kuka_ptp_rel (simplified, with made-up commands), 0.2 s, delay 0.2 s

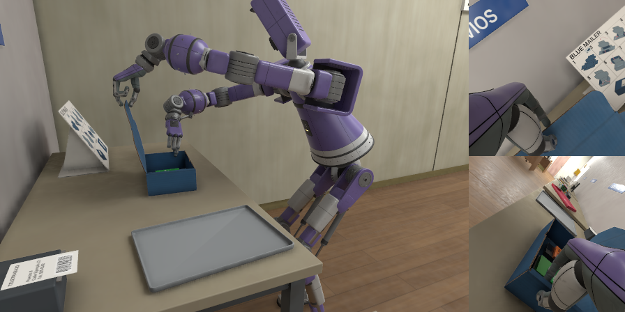R joints 99 42 -73 79 107 -61 -68, 578 -122 874, 17 7 -98, -2 100 7, 5, tips 16 33 123, 16 62 124, 6 43 73, -10 40 65. L joints 131 4 -84 40 71 -66 33, 743 7 1104, 11 -2 -99, -99 12 -11, 5, tips 15 -33 123, 16 -63 124, 6 -43 73, -10 -40 65. Torso joints 389. Base. Camera 674 1148 1230, -26 -92 -29, -96 27 -1

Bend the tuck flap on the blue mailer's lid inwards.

R: PTP_REL {A1 0.02, A2 -0.08, A3 -0.03, A4 -0.08, A5 -0.02, A6 -0.01, A7 0.01}
R: GRIP(14.3)
L: PTP_REL {A1 -0.09, A2 0.44, A3 -0.09, A4 0.85, A5 -0.28, A6 0.24, A7 0.54}
L: GRIP(10.4)
L: SET_thumb({thumb_x 0.0, thumb_y 3.8, thumb_z 1.0})
L: SET_index({index_x -0.8, index_y -2.2, index_z 1.1})
L: SET_middle({middle_x 0.1, middle_y -0.2, middle_z 0.9})
L: SET_ring({ring_x -0.3, ring_y 0.0, ring_z 0.9})
